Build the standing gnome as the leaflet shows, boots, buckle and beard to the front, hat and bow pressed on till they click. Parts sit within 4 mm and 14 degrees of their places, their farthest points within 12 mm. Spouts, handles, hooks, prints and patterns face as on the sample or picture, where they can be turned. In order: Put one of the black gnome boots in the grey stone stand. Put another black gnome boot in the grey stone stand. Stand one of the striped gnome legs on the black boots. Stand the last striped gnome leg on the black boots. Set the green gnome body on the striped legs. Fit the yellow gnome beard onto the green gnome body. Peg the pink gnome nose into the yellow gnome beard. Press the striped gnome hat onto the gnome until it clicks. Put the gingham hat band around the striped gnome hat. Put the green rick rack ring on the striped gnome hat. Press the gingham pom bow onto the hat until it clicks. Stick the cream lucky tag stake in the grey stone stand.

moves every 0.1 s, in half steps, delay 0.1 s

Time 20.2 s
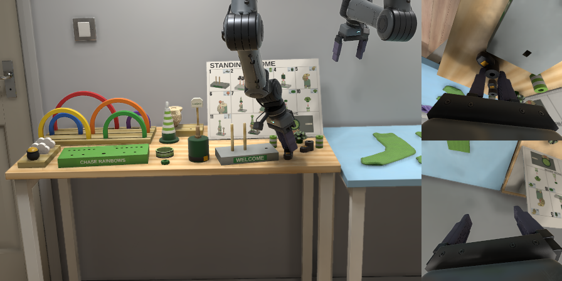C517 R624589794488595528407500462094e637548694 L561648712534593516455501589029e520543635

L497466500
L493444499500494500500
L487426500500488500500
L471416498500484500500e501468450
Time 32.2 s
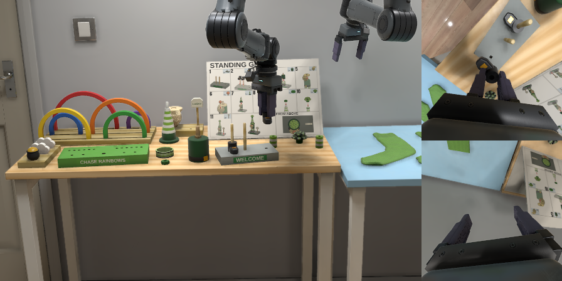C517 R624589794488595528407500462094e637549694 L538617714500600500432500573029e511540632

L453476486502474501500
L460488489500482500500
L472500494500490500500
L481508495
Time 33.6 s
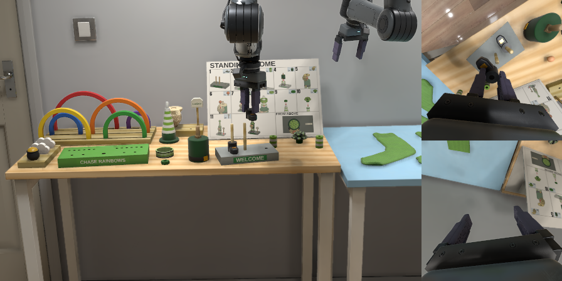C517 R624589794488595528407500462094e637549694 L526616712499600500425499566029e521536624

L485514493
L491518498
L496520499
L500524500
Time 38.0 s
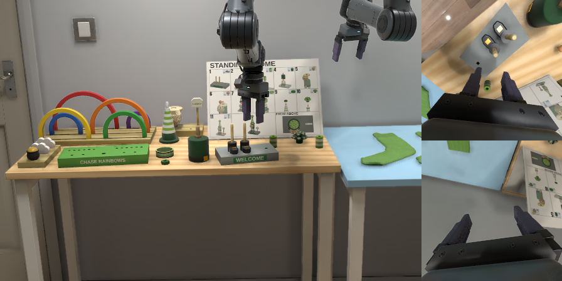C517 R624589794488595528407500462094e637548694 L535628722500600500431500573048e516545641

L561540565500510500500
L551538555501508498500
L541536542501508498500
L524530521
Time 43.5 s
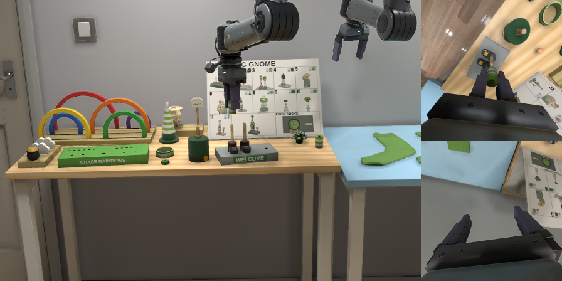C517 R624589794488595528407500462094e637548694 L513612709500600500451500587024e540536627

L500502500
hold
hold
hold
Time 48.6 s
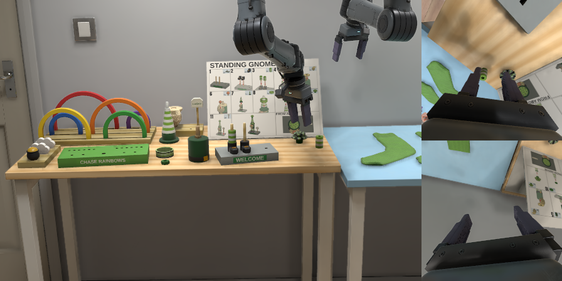C517 R624589794488595528407500462094e637549694 L577633728518597514439500580048e529547645

L564534522505496494500
L537528514
L518518506
L506510502
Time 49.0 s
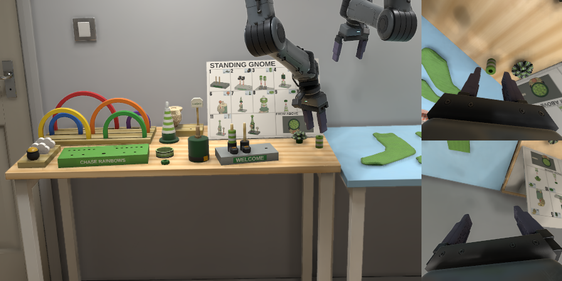C517 R624589794488595528407500462094e637548694 L587639731520597516438500579048e535549651

L502506501
hold
hold
hold
L503514502
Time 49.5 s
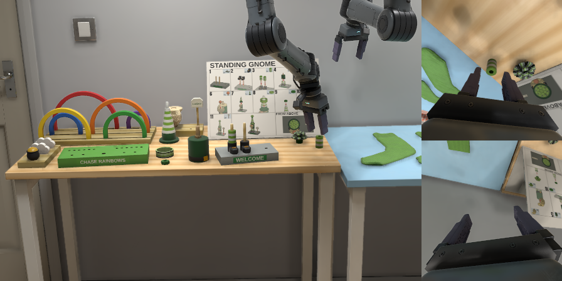C517 R624589794488595528407500462094e637549694 L587640731520597516438500579048e536549651

L508528503
L508534506
L508534506
L506528505
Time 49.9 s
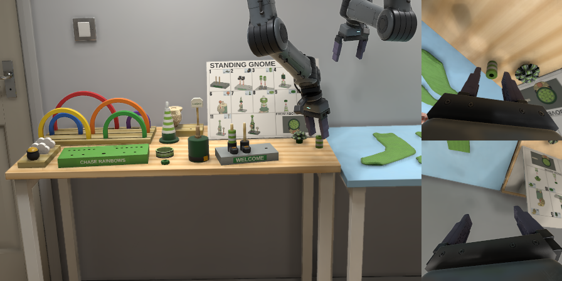C517 R624589794488595528407500462094e637549694 L588646732520597516438500579048e538550656

L503518502
L502508501
hold
hold
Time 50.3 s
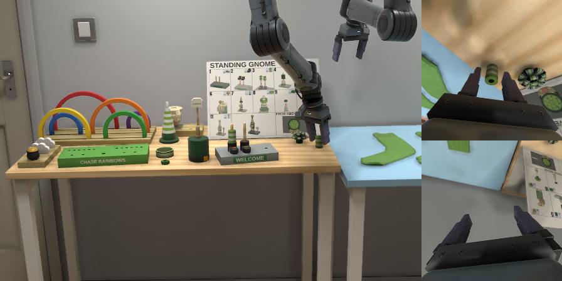C517 R624589794488595528407500462094e637548694 L589649733520597516438500579048e539550657

L498502499500500500471
hold
hold
hold
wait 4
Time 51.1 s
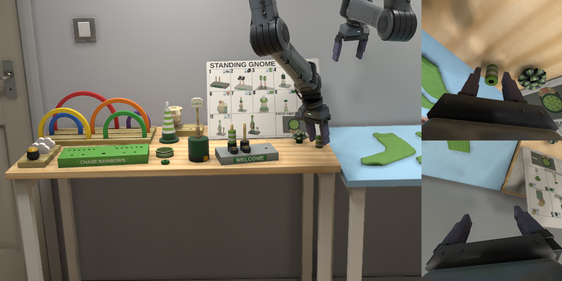C517 R624589794488595528407500462094e637549694 L589650733520597516438500579048e539550657

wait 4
L500500500500500500492
hold
hold
L498484499500498500500
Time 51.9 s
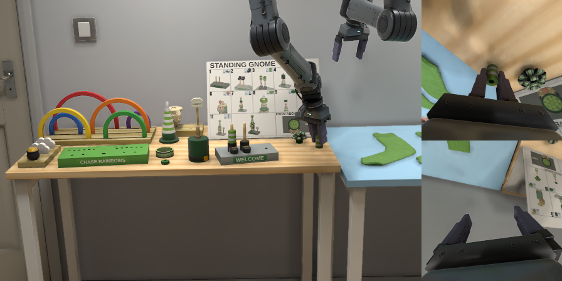C517 R624589794488595528407500462094e637549694 L589650733520597516438500579025e539550657

L491470495500496500500
L466464489500486500500
L439462481500476500500
L420460473500470500500
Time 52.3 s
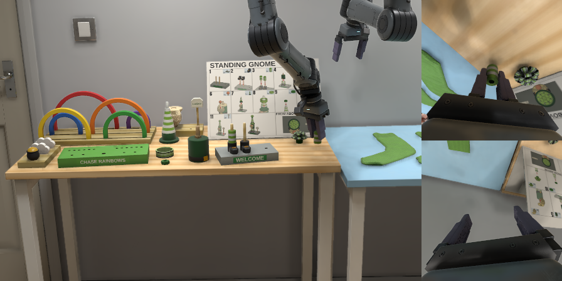C517 R624589794488595528407500462094e637549694 L584643731519597517432500574025e535548649

L415456469500468500500
L414454471500466500500
L411454471500464500500e492468433
L411456471500464500500
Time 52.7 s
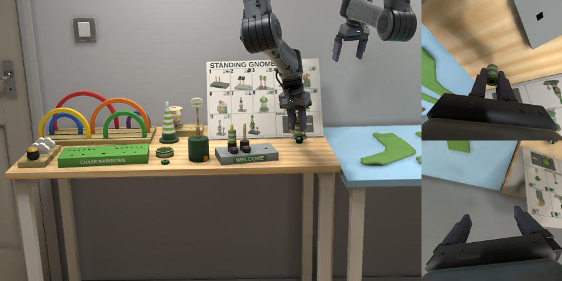C517 R624589794488595528407500462094e637549694 L565633725515597521416501554025e531542633

L412456470500466500500
L412456470502466501500
L411456468499466502500
L412456470499466502500
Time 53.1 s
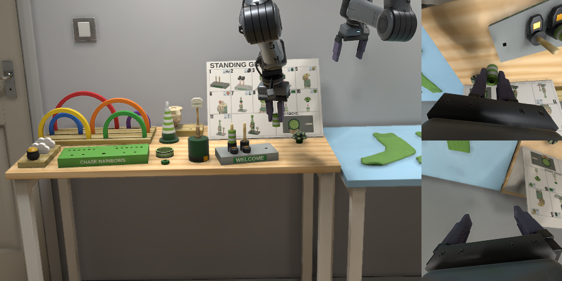C517 R624589794488595528407500462094e637549694 L543622717508597525404500527025e531534621

L414456471500466500500
L424462474500470500500
L438472479500476500500
L460486487500484500500e523488493
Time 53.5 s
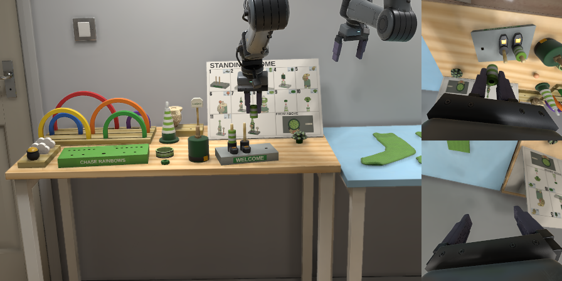C517 R624589794488595528407500462094e637549694 L526614712502597526400500505025e535527614

L479496491500492500500e515494497
L491500498e506498499
L496500499500498500500
L497500500
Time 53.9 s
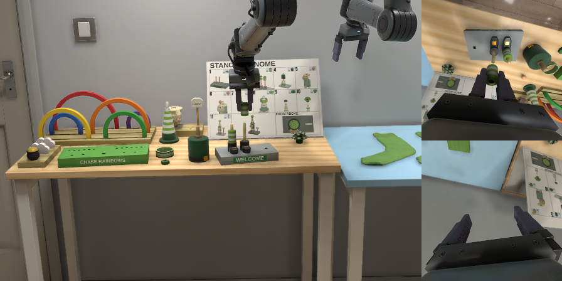C517 R624589794488595528407500462094e637548694 L523613711501597526400501501025e538526614

hold
hold
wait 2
L502514501
L502528501
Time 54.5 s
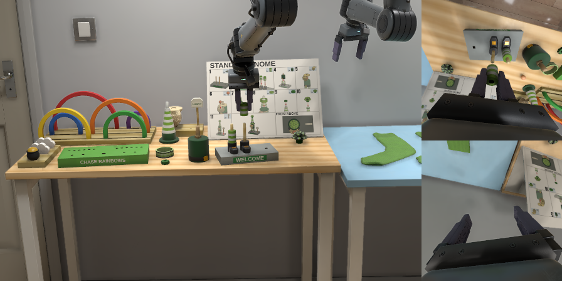C517 R624589794488595528407500462094e637548694 L523614711501597526400501501025e538527614

L500528500
L500524500
L500520500
L502520501502500501500
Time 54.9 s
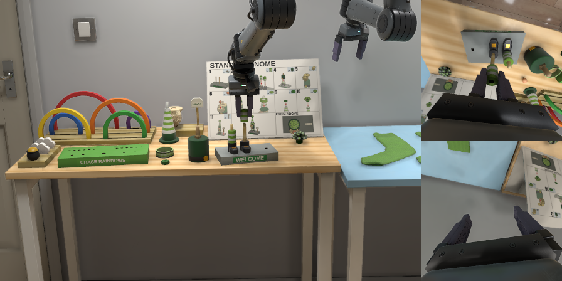C517 R624589794488595528407500462094e637548694 L523620711501597526400501501025e537529616

L500524500
L500534500
L500542500
L500548500
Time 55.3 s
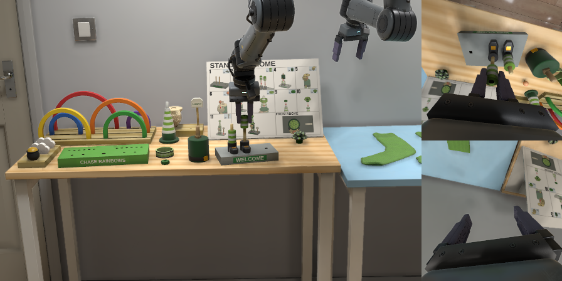C517 R624589794488595528407500462094e637548694 L523626711500596526400500501025e536531618

L500540500
L500530500
L500522500
L500516500
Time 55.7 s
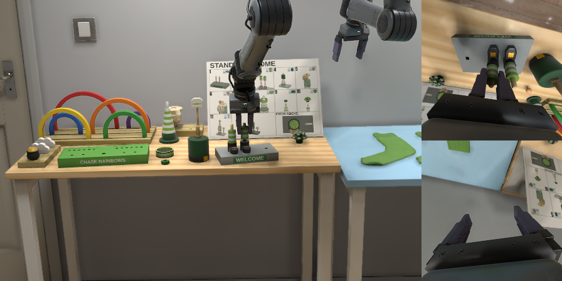C517 R624589794488595528407500462094e637548694 L523635711500596527400500501025e535533621

L500508500
hold
hold
L500504500500500500510
L500504500500500500508
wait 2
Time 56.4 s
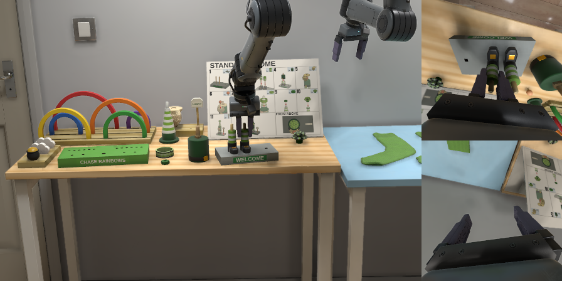C517 R624589794488595528407500462094e637548694 L523635711500596526400500501026e535533621

hold
hold
hold
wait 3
L500482497
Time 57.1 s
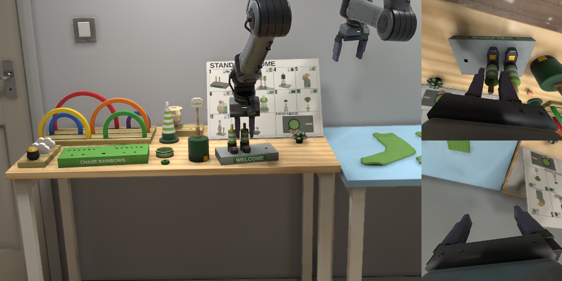C517 R624589794488595528407500462094e637548694 L523636711500596526400500501033e535534622

L499462494
L499448492
L501444493
L501454493
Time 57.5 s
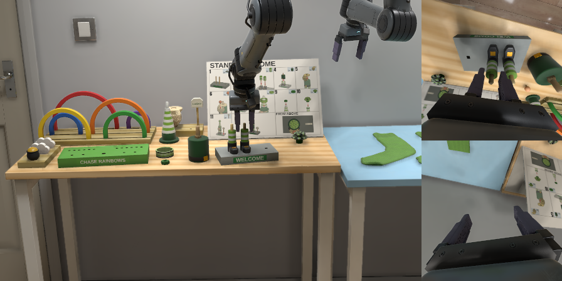C517 R624589794488595528407500462094e637548694 L523627710500596526400500501033e536529617

L501470496
hold
L500496500
L500500500
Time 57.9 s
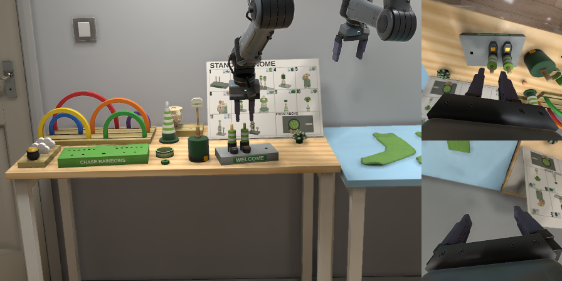C517 R624589794488595528407500462094e637548694 L523621709500596526400500501033e536528615

hold
hold
hold
B498504500
B493515500
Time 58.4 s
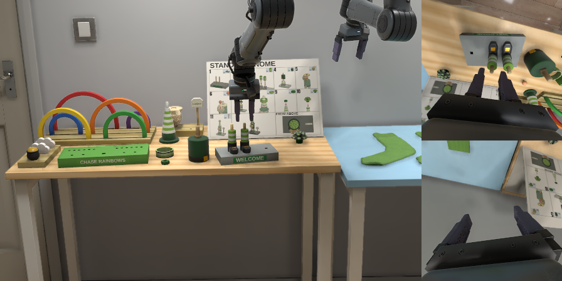C517 R624589794488595528407500462094e637548694 L523621709500596527400500501033e536528614

B487529500
B483539500
B483539500
B486531500
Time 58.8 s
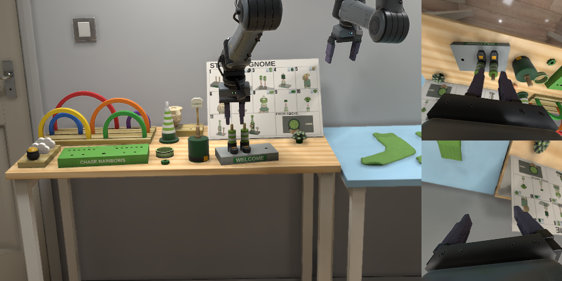C517 R612589782488595528407500462094e625548682 L511621697500596526400500501033e524528603

B493516500
hold
hold
hold
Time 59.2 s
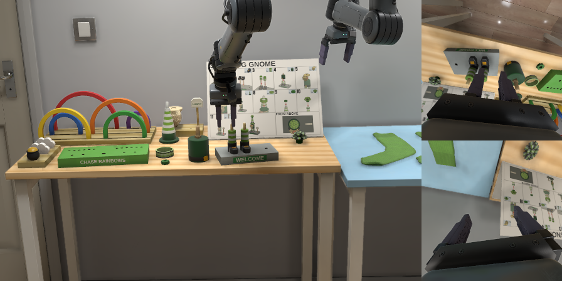C517 R610589779488595528407500462094e622548679 L509621694500596527400500501033e521528600

hold
hold
L493500502503494500540
L485498506506488502540
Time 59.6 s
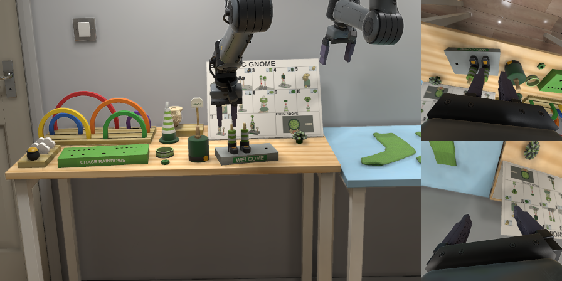C517 R610589779488595528407500462094e622548679 L508621695500596527400500499033e522528600

L475498509510480503540
L469498511513474503540
L463500512515470504540
L462498513515468504532
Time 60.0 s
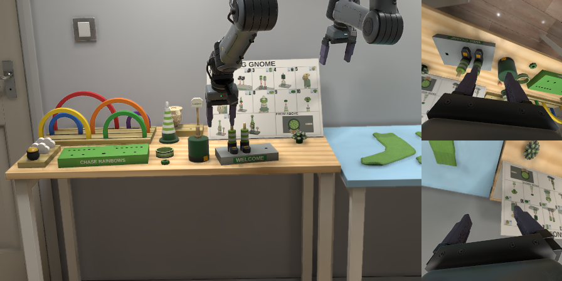C517 R610589779488595528407500462094e622548679 L502621697492593535402499481074e526527600

L460498512516468505500
L462498513516470505500
L466498511512474504500
L471498511510478503500
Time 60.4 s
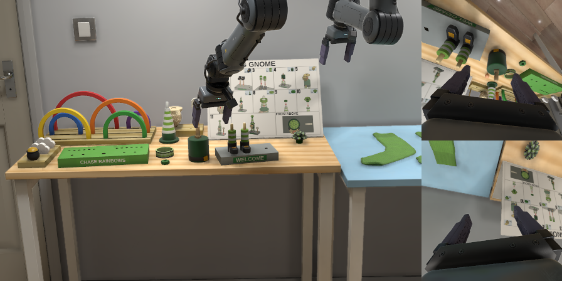C517 R610589779488595528407500462094e622548679 L493621700479588542410499457092e531527602

L482498507508484503500
L490500503504492501500
L494500501502496501500
hold
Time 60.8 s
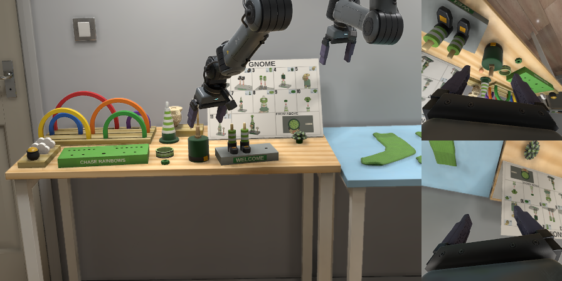C517 R609589779488595528407500462094e622548679 L490621701476587544412500452092e533528603

L502500501
hold
hold
hold
L497514508501498498500
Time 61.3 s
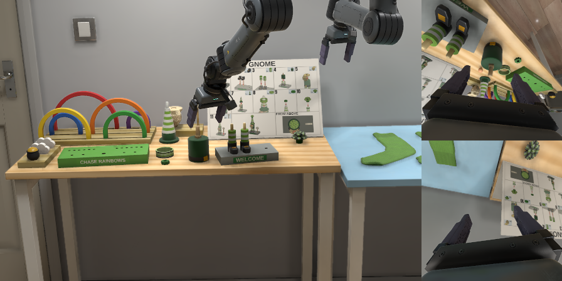C517 R610589779488595528407500462094e622548679 L490621701476587544412500452092e533528604

L492530517501494498500
L489542524500494500500
L488550526500496500500
L485552526
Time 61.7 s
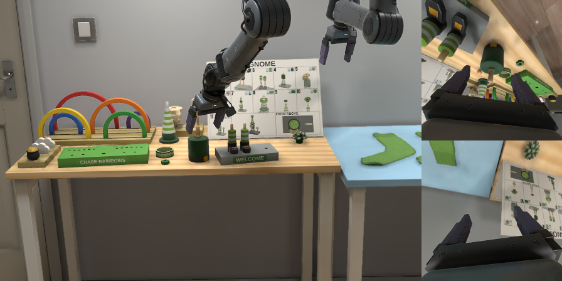C517 R610589779488595528407500462094e622548679 L488631706475587543414501448092e531534610

L483550525
L484546523
L488538519
L492528514
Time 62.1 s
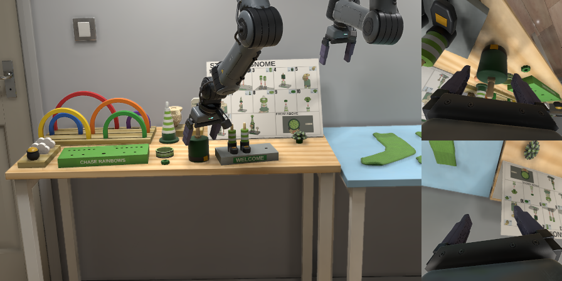C517 R610589779488595528407500462094e622548679 L485640711475587543414500449092e528540618

L494518508
L498508503
hold
L500500500
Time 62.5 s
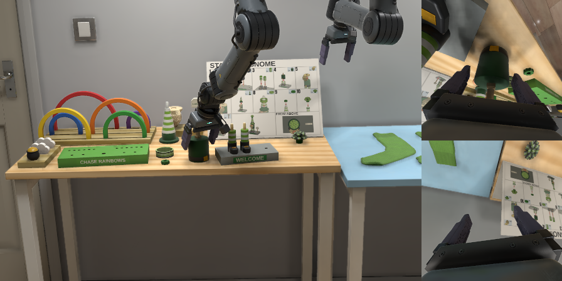C517 R610589779488595528407500462094e622548679 L485642712475587543414500449092e527541620

L500500500500498500469
hold
L500500500500500500500
hold
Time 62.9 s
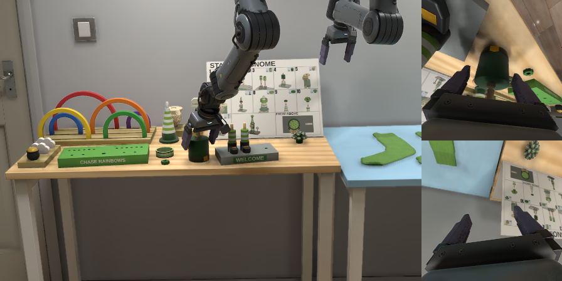C517 R610589779488595528407500462094e622548679 L484642711474587543415500448071e527541620

hold
hold
hold
L502500501500500500492
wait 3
L500484500
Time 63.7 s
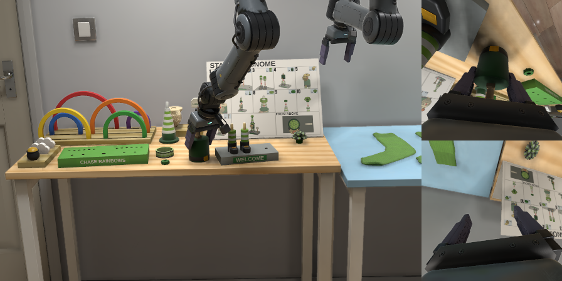C517 R610589779488595528407500462094e622548679 L485642712474587543415500448067e527541620

L503466500500504500500
L513446500500514500500
L524430501500524500500
L533418500500530500500
